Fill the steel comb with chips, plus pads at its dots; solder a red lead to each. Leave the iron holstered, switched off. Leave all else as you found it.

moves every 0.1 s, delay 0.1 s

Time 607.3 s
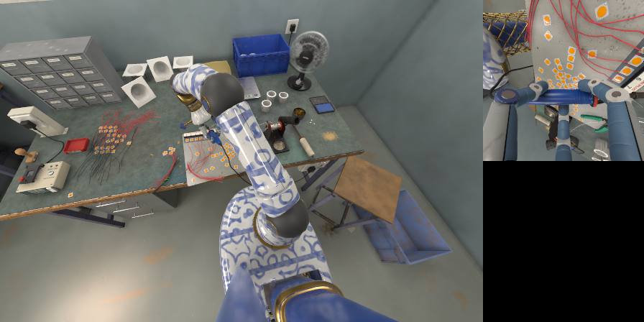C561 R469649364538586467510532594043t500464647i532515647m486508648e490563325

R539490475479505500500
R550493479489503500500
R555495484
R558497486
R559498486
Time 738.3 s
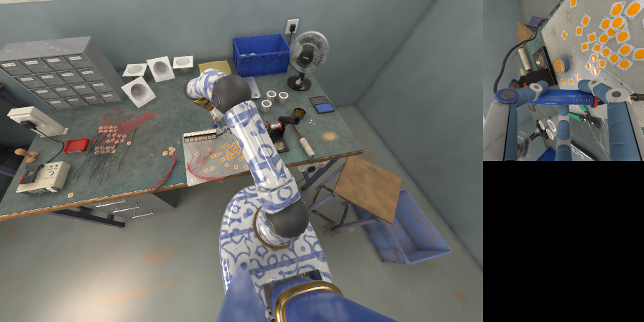C561 R494652382568572489446560560043t500464647i532516647m486509648e494568331

hold
hold
hold
hold
hold
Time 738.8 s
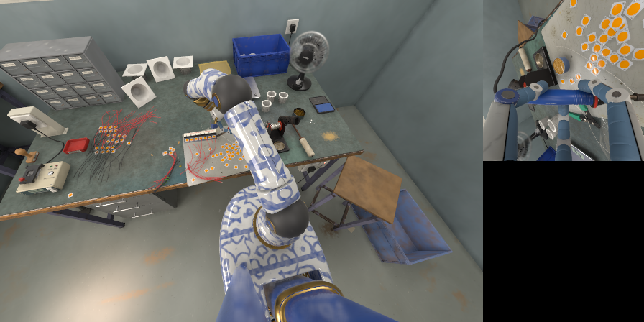C561 R494652382568572489446560560043t500464647i532516647m486509648e494568331

hold
hold
hold
hold
hold
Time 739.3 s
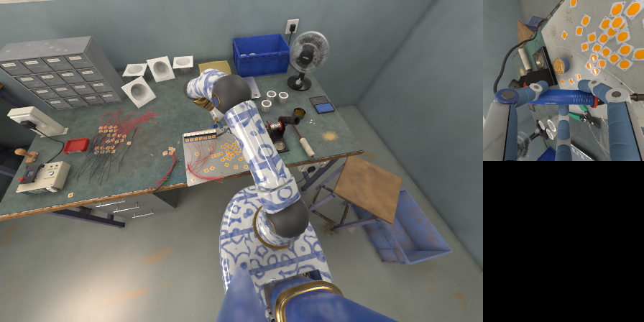C561 R494652382568572489446560560043t500464647i532516647m486509648e494568331

hold
hold
hold
hold
hold
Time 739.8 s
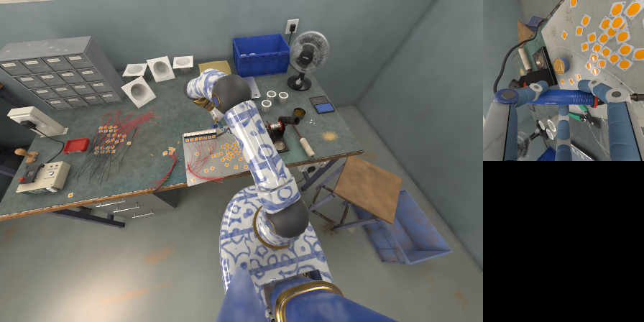C561 R494652382568572489446560560043t500464647i532516647m486509648e494568331

hold
hold
hold
hold
hold
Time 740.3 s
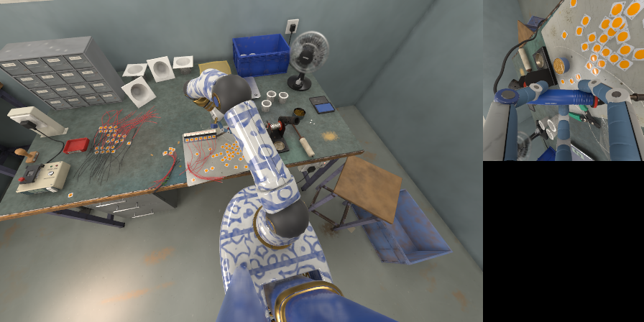C561 R494652382568572489446560560043t500464647i532516647m486509648e494568331

hold
hold
hold
hold
hold
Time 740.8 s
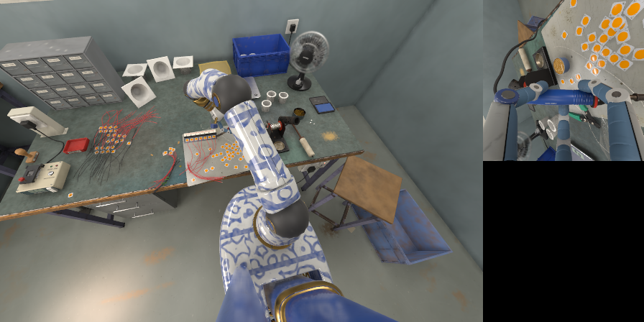C561 R494652382568572489446560560043t500464647i532516647m486509648e494568331

hold
hold
hold
hold
hold
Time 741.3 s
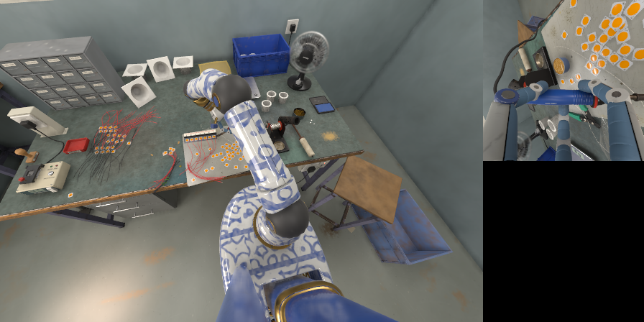C561 R494652382568572489446560560043t500464647i532516647m486509648e494568331

hold
hold
hold
hold
hold
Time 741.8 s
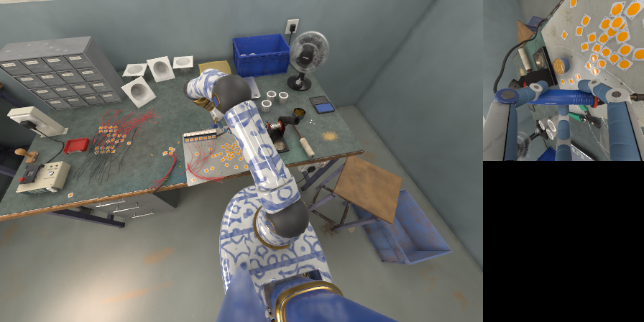C561 R494652382568572489446560560043t500464647i532516647m486509648e494568331

hold
hold
hold
hold
hold
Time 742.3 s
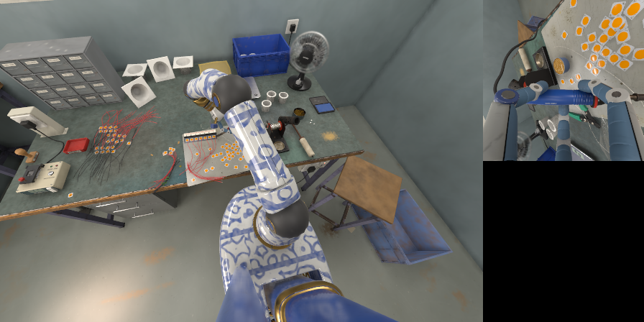C561 R494652382568572489446560560043t500464647i532516647m486509648e494568331

hold
hold
hold
hold
hold
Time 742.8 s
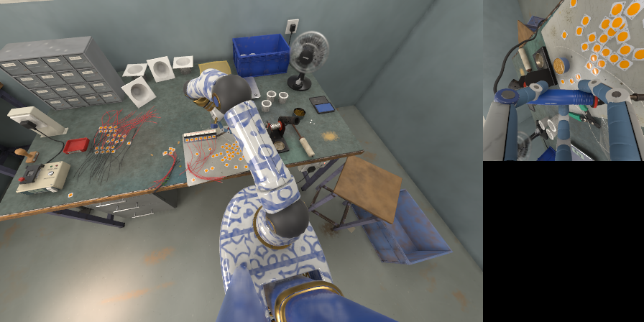C561 R494652382568572489446560560043t500464647i532516647m486509648e494568331

hold
hold
hold
hold
hold
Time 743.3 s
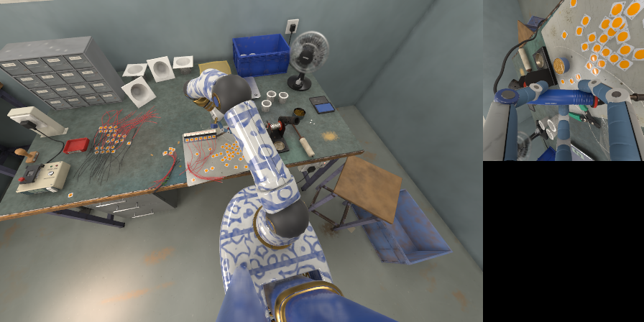C561 R494652382568572489446560560043t500464647i532516647m486509648e494568331

hold
hold
hold
hold
hold
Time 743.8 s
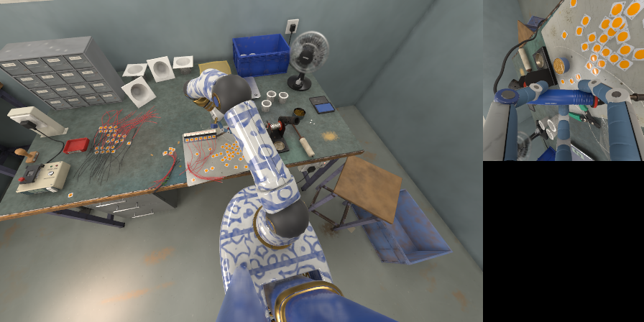C561 R494652382568572489446560560043t500464647i532516647m486509648e494568331

hold
hold
hold
hold
hold
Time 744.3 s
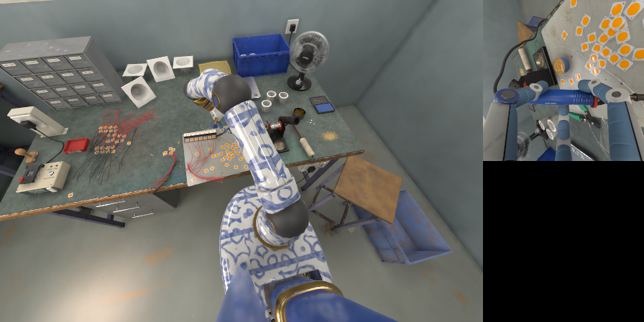C561 R494652382568572489446560560043t500464647i532516647m486509648e494568331

hold
hold
hold
hold
hold
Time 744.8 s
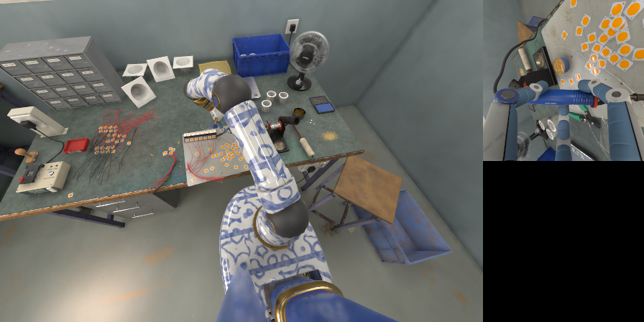C561 R494652382568572489446560560043t500464647i532516647m486509648e494568331

hold
hold
hold
hold
hold
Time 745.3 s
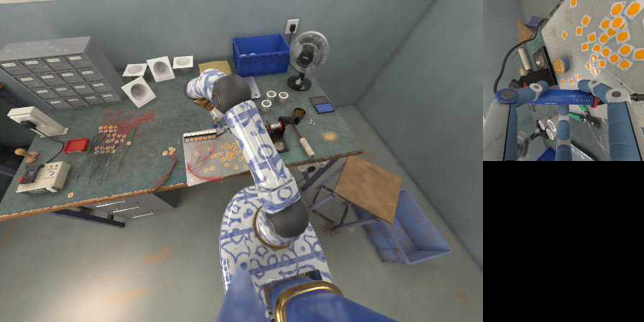C561 R494652382568572489446560560043t500464647i532516647m486509648e494568331

hold
hold
hold
hold
hold
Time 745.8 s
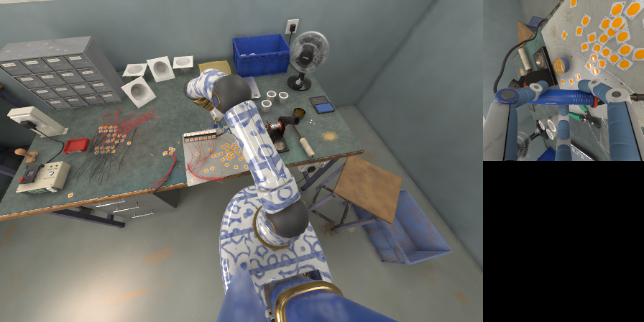C561 R494652382568572489446560560043t500464647i532516647m486509648e494568331

hold
hold
hold
hold
hold
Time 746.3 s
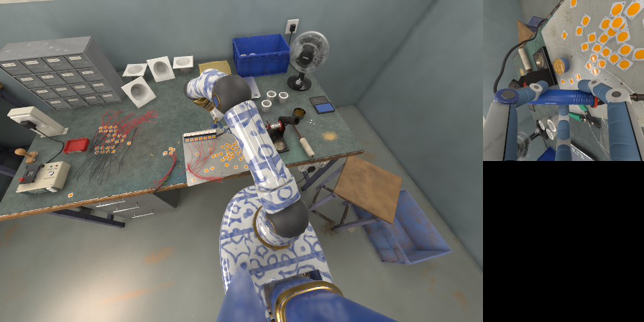C561 R494652382568572489446560560043t500464647i532516647m486509648e494568331

R501501500
R501502500
hold
hold
hold
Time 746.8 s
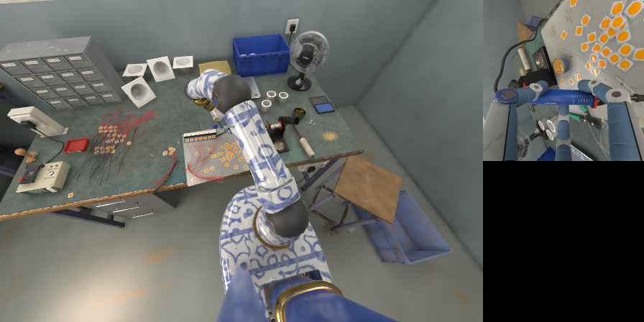C561 R494652382568572489446560560043t500464647i532516647m486508648e494568331

hold
hold
hold
hold
hold
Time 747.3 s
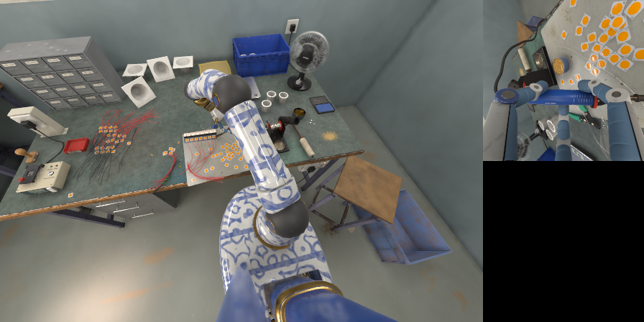C561 R494652382568572489446559560043t500464647i532516647m486508648e494568331

hold
hold
hold
hold
hold
